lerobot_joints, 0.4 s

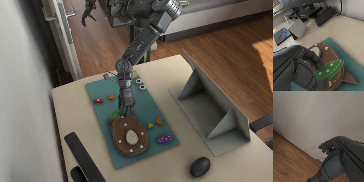R joints 82 128 -132 131 51 -31 19, 160 -427 688, -28 2 -96, 96 -1 -28, 81, tips 13 -10 103, 18 89 104, 3 90 105, -11 90 102, -24 88 86. L joints 42 126 -84 118 46 -42 125, 231 640 835, 24 0 -97, 1 -100 1, 29, tips 12 -17 104, 21 -59 106, 5 -57 105, -8 -35 53, -18 -33 48. Torso joints 613. Base. Camera 371 1176 1571, -25 -63 -74, -93 36 0
{"right_j1.pos": 81.8, "right_j2.pos": 127.9, "right_j3.pos": -132.0, "right_j4.pos": 130.6, "right_j5.pos": 50.6, "right_j6.pos": -31.1, "right_j7.pos": 18.6, "right_grip.pos": 100, "right_thumb_x.pos": 12.5, "right_thumb_y.pos": -10.4, "right_thumb_z.pos": 103.3, "right_index_x.pos": 17.7, "right_index_y.pos": 89.0, "right_index_z.pos": 104.3, "right_middle_x.pos": 3.3, "right_middle_y.pos": 89.6, "right_middle_z.pos": 105.3, "right_ring_x.pos": -10.5, "right_ring_y.pos": 89.9, "right_ring_z.pos": 102.2, "right_little_x.pos": -23.7, "right_little_y.pos": 87.9, "right_little_z.pos": 85.8, "left_j1.pos": 41.9, "left_j2.pos": 126.5, "left_j3.pos": -83.5, "left_j4.pos": 118.3, "left_j5.pos": 45.6, "left_j6.pos": -42.3, "left_j7.pos": 125.3, "left_grip.pos": 36, "left_thumb_x.pos": 12.3, "left_thumb_y.pos": -16.7, "left_thumb_z.pos": 104.3, "left_index_x.pos": 20.7, "left_index_y.pos": -58.7, "left_index_z.pos": 105.9, "left_middle_x.pos": 5.0, "left_middle_y.pos": -57.2, "left_middle_z.pos": 104.9, "left_ring_x.pos": -8.5, "left_ring_y.pos": -34.5, "left_ring_z.pos": 52.9, "left_little_x.pos": -17.9, "left_little_y.pos": -33.5, "left_little_z.pos": 47.6, "t1.pos": 613.2, "forward.pos": 0.0, "left.pos": 0.0, "turn_left.pos": 0.0}

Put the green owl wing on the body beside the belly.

{"right_j1.pos": 81.8, "right_j2.pos": 127.8, "right_j3.pos": -132.0, "right_j4.pos": 130.6, "right_j5.pos": 50.6, "right_j6.pos": -31.0, "right_j7.pos": 18.6, "right_grip.pos": 100, "right_thumb_x.pos": 12.5, "right_thumb_y.pos": -10.3, "right_thumb_z.pos": 103.3, "right_index_x.pos": 17.8, "right_index_y.pos": 89.0, "right_index_z.pos": 104.3, "right_middle_x.pos": 3.3, "right_middle_y.pos": 89.6, "right_middle_z.pos": 105.3, "right_ring_x.pos": -10.6, "right_ring_y.pos": 89.9, "right_ring_z.pos": 102.2, "right_little_x.pos": -23.7, "right_little_y.pos": 87.8, "right_little_z.pos": 85.8, "left_j1.pos": 40.4, "left_j2.pos": 110.2, "left_j3.pos": -70.0, "left_j4.pos": 101.9, "left_j5.pos": 61.7, "left_j6.pos": -76.1, "left_j7.pos": 142.2, "left_grip.pos": 16, "left_thumb_x.pos": 13.3, "left_thumb_y.pos": -26.2, "left_thumb_z.pos": 103.3, "left_index_x.pos": 19.8, "left_index_y.pos": -54.7, "left_index_z.pos": 104.9, "left_middle_x.pos": 5.3, "left_middle_y.pos": -54.3, "left_middle_z.pos": 103.9, "left_ring_x.pos": -8.5, "left_ring_y.pos": -34.4, "left_ring_z.pos": 51.8, "left_little_x.pos": -17.7, "left_little_y.pos": -33.5, "left_little_z.pos": 46.4, "t1.pos": 613.2, "forward.pos": 0.0, "left.pos": 0.0, "turn_left.pos": 0.0}
